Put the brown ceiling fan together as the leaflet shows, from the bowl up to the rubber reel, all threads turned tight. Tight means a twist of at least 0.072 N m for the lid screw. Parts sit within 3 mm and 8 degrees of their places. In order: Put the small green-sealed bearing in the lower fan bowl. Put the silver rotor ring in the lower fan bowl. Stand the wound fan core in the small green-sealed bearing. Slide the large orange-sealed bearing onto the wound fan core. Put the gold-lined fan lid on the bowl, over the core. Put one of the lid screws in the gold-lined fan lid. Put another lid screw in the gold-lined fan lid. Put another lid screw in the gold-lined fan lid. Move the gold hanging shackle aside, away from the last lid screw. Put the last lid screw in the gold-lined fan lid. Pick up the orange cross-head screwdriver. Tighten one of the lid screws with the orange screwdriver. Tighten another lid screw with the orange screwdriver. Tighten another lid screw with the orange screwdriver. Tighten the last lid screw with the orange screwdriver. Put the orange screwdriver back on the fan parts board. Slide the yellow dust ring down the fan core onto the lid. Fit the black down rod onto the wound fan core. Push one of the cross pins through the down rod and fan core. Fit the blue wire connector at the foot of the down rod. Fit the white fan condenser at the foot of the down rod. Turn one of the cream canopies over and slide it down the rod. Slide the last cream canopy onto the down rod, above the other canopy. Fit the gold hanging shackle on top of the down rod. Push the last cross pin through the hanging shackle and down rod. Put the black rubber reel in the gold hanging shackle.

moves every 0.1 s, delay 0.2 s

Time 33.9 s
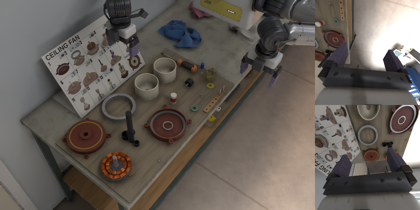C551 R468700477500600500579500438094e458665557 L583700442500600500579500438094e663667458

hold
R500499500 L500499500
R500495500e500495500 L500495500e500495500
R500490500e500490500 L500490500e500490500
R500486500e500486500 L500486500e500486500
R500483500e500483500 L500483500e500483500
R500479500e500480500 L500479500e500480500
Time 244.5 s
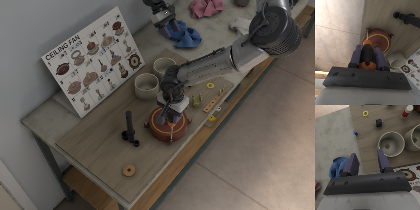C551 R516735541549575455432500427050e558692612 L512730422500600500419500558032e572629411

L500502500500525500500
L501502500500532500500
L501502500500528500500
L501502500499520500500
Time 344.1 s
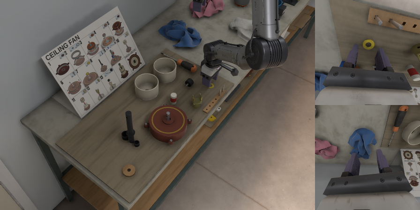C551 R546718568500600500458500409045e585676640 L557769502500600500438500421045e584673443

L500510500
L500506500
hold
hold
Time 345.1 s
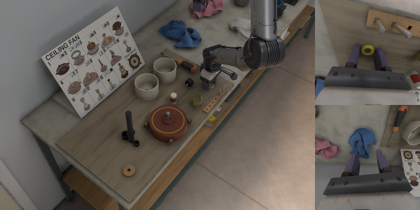C551 R546718568500600500458500409045e585676640 L557775502500600500438500421037e584675445

hold
hold
L498491499
L493483496e495493489
L479481489
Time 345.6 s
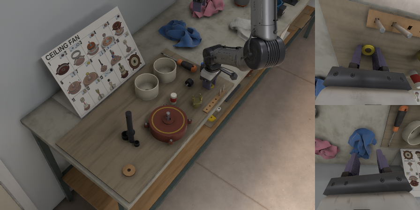C551 R546718568500600500458500409045e585676640 L557775502500600500438500421030e584675445

L465481482
L457482478
L455484474
L459484469
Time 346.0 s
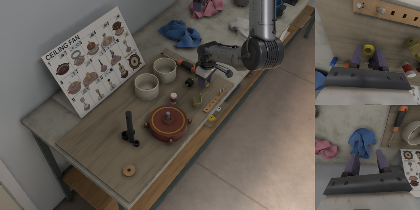C551 R546718568500600500458500409045e585676640 L549767497500600500438500421030e579671440

L465483463
L470483458
L473483456
L474483455e491475481
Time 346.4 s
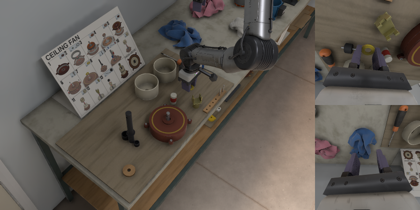C551 R546718568500600500458500409045e585676640 L531759484500600500438500421030e572664432

L475483454
L474483454
L474483456
L478487461
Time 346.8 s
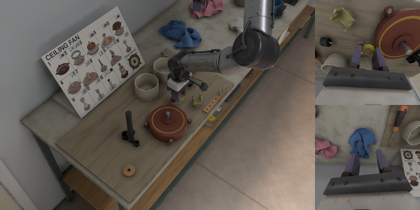C551 R546718568500600500458500409045e585676640 L519752464500600500438500421030e569654424

L483492469
L489501482
L496508494
L499509500
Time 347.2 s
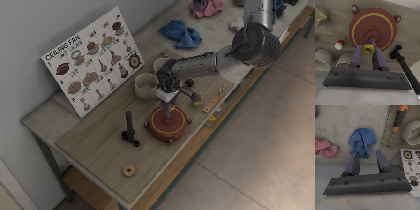C551 R546718568500600500458500409045e585676640 L509746446500600500438500421030e566647420

L500505500
L500502500
hold
hold
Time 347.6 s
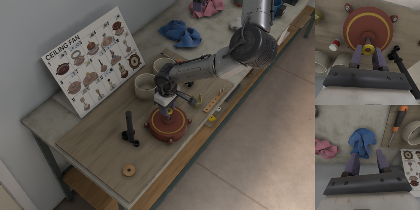C551 R546718568500600500458500409045e585676640 L508749445500600500438500421030e565649421

hold
hold
L500503500
L500506500499500499500
L500510501
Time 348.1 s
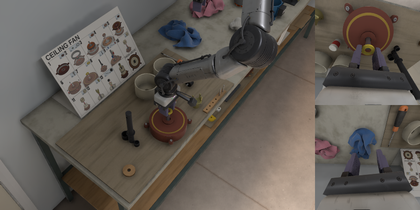C551 R546718568500600500458500409045e585676640 L508749445500600500438500421030e565649421

L499514501
L500518500
L500521500
L500516500
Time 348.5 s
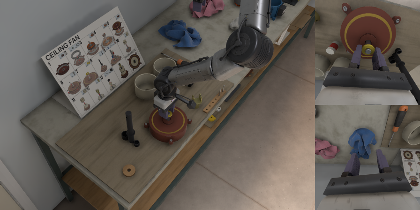C551 R546718568500600500458500409045e585676640 L508754445501600499438500421030e563652423

L500509500
hold
L500501500
hold
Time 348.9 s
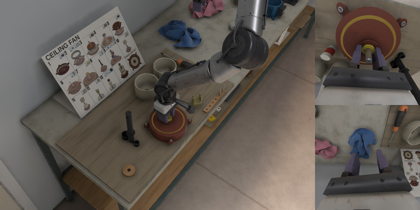C551 R546718568500600500458500409045e585676640 L508760445501600499438500421030e562656426

hold
L500500500500500500510
L500500500500500500509
hold
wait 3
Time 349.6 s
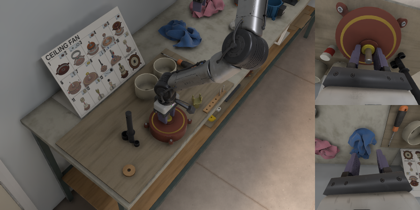C551 R546718568500600500458500409045e585676640 L508761445501600499438500421040e562656426

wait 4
L500490500
L500480500
L498474498500497500500
L494472497500493500500
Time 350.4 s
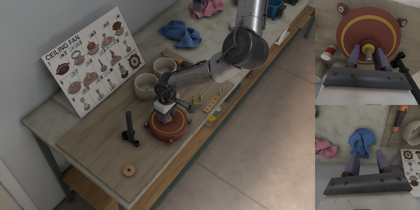C551 R546718568500600500458500409045e585676640 L508759445501600499438500421039e562655425

R500500500 L487474493500483500500e499487492
L480477489500473500500
L475479488500468500500
L476481488500467500500
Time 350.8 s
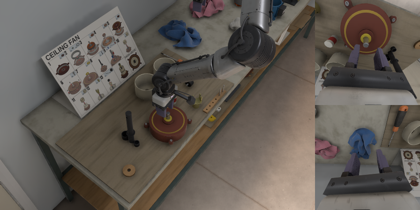C551 R546718568500600500458500409045e585676640 L505747443501600499450500414039e564649421

L476481488500467501500
L475480487500467501500
L474480487500466500500
L475480487500466500500
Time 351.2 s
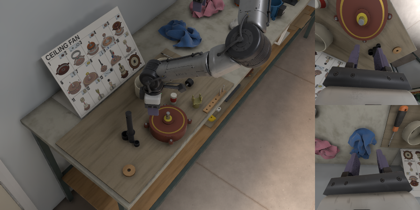C551 R546718568500600500458500409045e585676640 L495738438500600500497500400039e561648421

L475480487500466500500
L475480488500467500500e486497501
L477482489500469500500e486497501
L480486489499473501500e488499502
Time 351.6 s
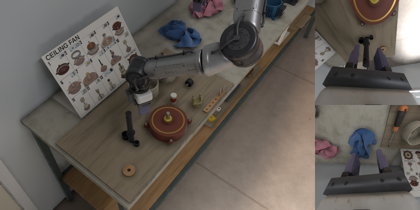C551 R546718568500600500458500409045e585676640 L483729432501600500548500412039e556648422

L488497493499483500500
L495506497500493500500
L499508500
L500507500
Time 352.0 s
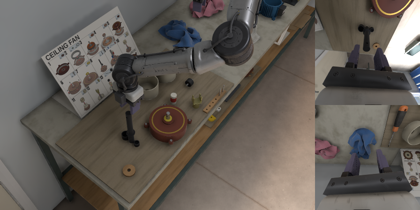C551 R546718568500600500458500409045e585676640 L475723428500600500576500435039e551647422

hold
L500501500500500500500
hold
hold
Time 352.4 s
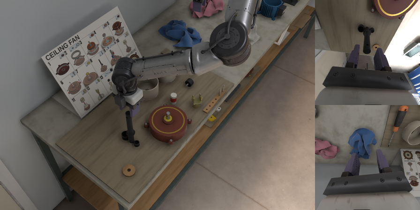C551 R546718568500600500458500409045e585676640 L475727428500600500578500438039e550649424

hold
L500506500500500500494
L500514500
L500520501
L500523501
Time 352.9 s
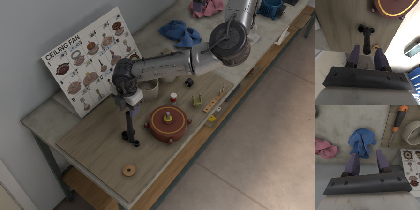C551 R546718568500600500458500409045e585676640 L475728427500600500579500438039e550649424

L500525500499499501500
L500524500
L500517500500500500500
L499509500
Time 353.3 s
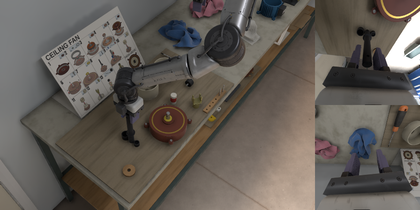C551 R546718568500600500458500409045e585676640 L475739428500600500579500439033e548654428

L500504500
hold
L500500500
L500500500500500500466
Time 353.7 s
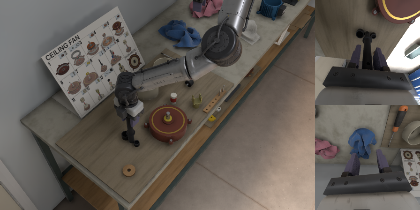C551 R546718568500600500458500409045e585676640 L475743428500600500579500439033e546656430

hold
L500500500
hold
hold
hold
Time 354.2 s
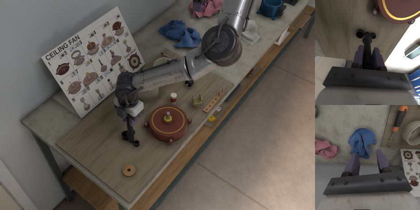C551 R546718568500600500458500409045e585676640 L475743428500600500579500439023e546656430

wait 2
L500490500
L500480500
L502472500
L507469503
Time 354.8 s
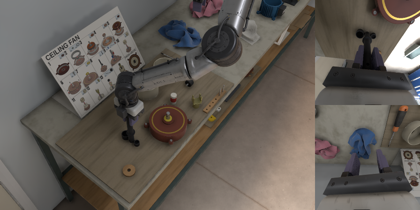C551 R546718568500600500458500409045e585676640 L475742428500600500579500439021e547656430

L521471510e523482482
L534476516e532481481
L543479520500499500500e537481482
L545480522e537480484
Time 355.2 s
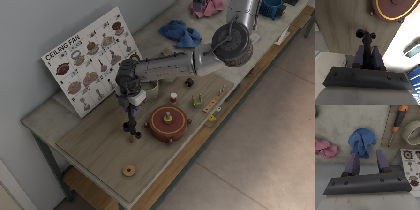C551 R546718568500600500458500409045e585676640 L479729430500600500579500439021e554649423

L546480522
L545481521
L538486518
L527492513
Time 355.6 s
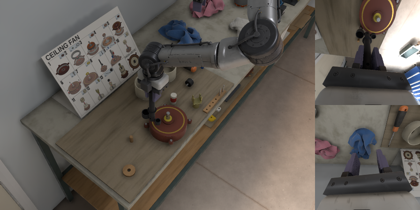C551 R546718568500600500458500409045e585676640 L496720438499600499579500439021e570640416

L514502507
L505509502
L501508501500499500500
L500503500
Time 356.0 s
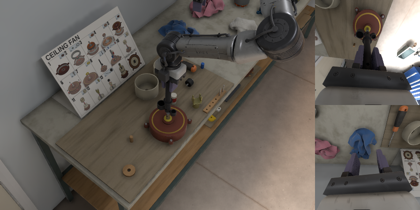C551 R546718568500600500458500409045e585676640 L510715445500600499579500439021e578635414

L500501500
L500500500
hold
hold
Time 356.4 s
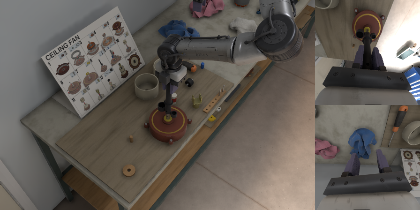C551 R546718568500600500458500409045e585676640 L511718445500600499580500440021e578636414

hold
L500502499
L500505499501500500500
L500511500
L500516500
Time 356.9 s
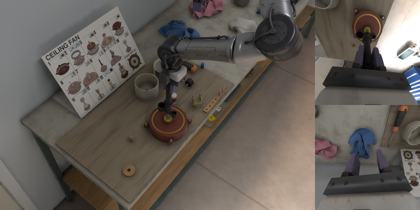C551 R546718568500600500458500409045e585676640 L511719445500600499580500440021e578637414

L500517500
L500514500
L500509500
L500504500
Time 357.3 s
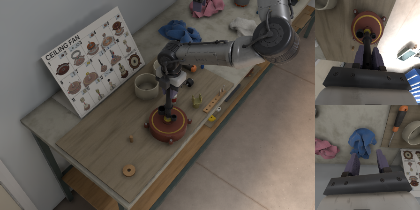C551 R546718568500600500458500409045e585676640 L511725445500600501580501440021e577640416

hold
hold
L500501500500500500510
L500501500500500500509
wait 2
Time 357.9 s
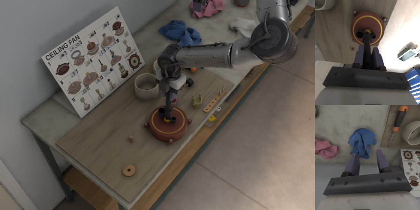C551 R546718568500600500458500409045e585676640 L511728445500600501580501440021e576641416

hold
hold
hold
hold
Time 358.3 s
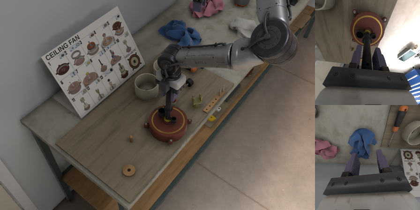C551 R546718568500600500458500409045e585676640 L511728445500600501580501440030e576641417

L500490500
L500480500
L500472500
L501469501500502500500
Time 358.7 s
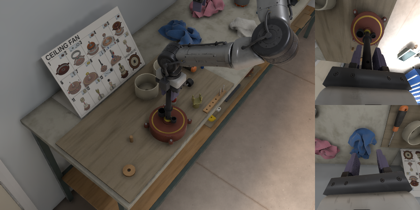C551 R546718568500600500458500409045e585676640 L511725445500600500580501440030e577641416

L508469507500507500500
L518474513501513501500
L528489520502521502500
L534506525502527503493
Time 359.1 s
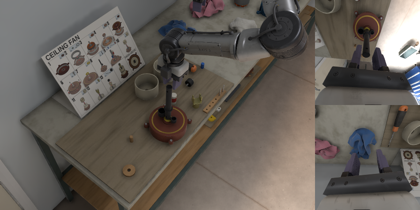C551 R546718568500600500458500409045e585676640 L513712447499600500575501434030e579633413

L534521527501529504500
L534530527501529504500
L534534526501529504500
L534535525501529504500e505514506
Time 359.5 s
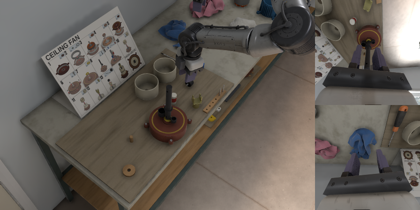C551 R546718568500600500458500409045e585676640 L528716458495600503543505410030e586629413

L534535526501529505500e504515507
L534534526500529505500
L535535526499529505500
L534535525499528506500
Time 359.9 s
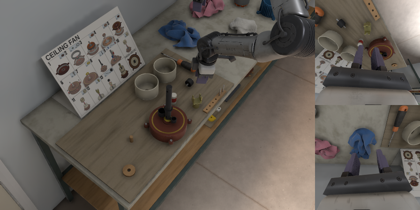C551 R546718568500600500458500409045e585676640 L541730468491599507505508400023e589635415

L533534525499528506500
L532533524499528506500
L526529520499523505500
L519524514499516503500
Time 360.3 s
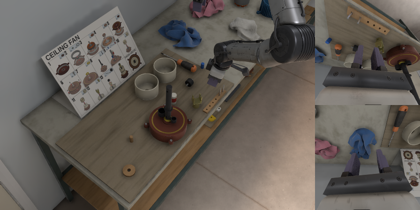C551 R546718568500600500458500409045e585676640 L557747481486598511456504410023e592645421

L510518507499508502500
L503513503
L501508500
L500504500
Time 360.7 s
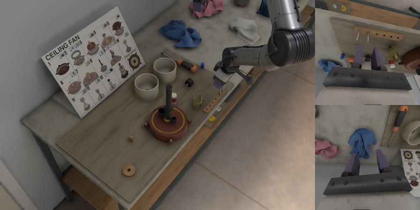C551 R546718568500600500458500409045e585676640 L565757486483598513438500422023e594653426

hold
hold
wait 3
L499501501504500505494
L498502502508500510500
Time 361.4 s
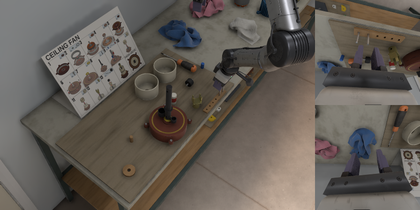C551 R546718568500600500458500409045e585676640 L565759486483598513438500421023e594655427

L499501501511500514500
L498500501513500517500
L500501501512500515500
L502502501509500511500e533502517
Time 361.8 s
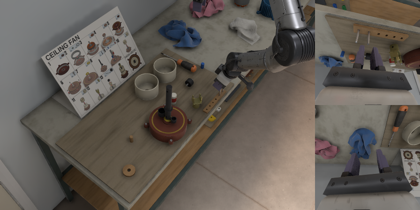C551 R546718568500600500458500409045e585676640 L564759487474594521438500421018e599654428

L500503501506500508500
L498503501505500507500
L499503501505500506500
L503505499503500504500
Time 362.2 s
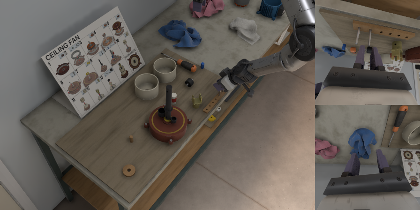C551 R546718568500600500458500409045e585676640 L564760487456583535438500421017e613654435

L502507497
L500505498
L499502500500500501482
hold
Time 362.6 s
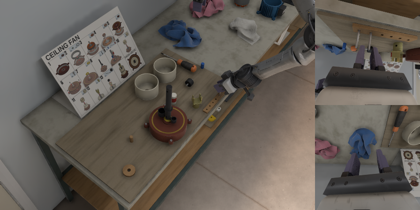C551 R546718568500600500458500409045e585676640 L564762487450577540438501422017e626657449

L500500501
hold
hold
hold
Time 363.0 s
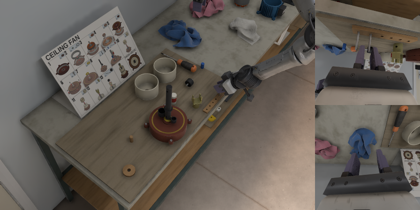C551 R546718568500600500458500409045e585676640 L564763487450577540438500422017e627658450

hold
hold
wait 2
L499491499498501500500
L497482499496502501500
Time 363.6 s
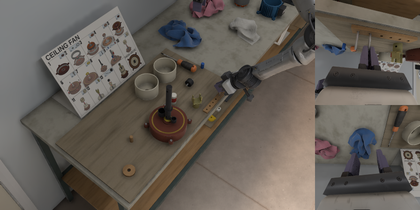C551 R546718568500600500458500409045e585676640 L564763487450577540438500422003e627658450

L494480496491505503500
L492482495486507504500e466485462
L491483493483509504500
L489484491478512504500
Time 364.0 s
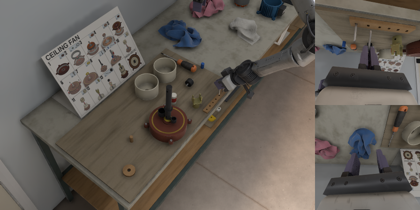C551 R546718568500600500458500409045e585676640 L563757486450579536435493424003e620653439

L484486488473514504500
L479491486471516503500
L476497485471517502500
L474500484471517500500
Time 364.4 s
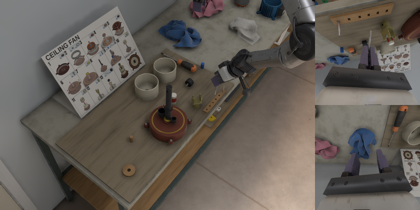C551 R546718568500600500458500409045e585676640 L557749482449584517425466444003e607648428

L473500483471516499500
L472500483471516498500
L473500484470516496500
L473500484470516495500
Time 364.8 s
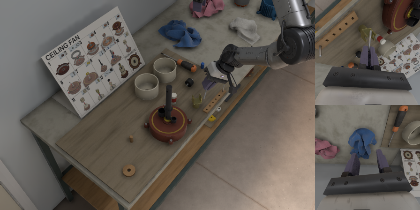C551 R546718568500600500458500409045e585676640 L548749476450586495416450479003e599652428

L474501484471516494500
L475504484471515492500
L475506484471515490500e474518510
L475507485472514489500e473517510
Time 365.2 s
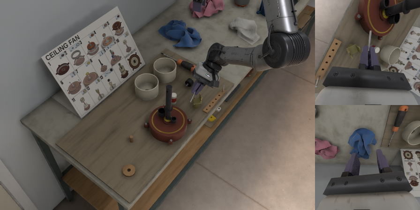C551 R546718568500600500458500409045e585676640 L534749467451580466413458527003e591659430

L476507485474512489500e475516512
L482508488481508492500
L488508490489505495500
L493507492495502498500
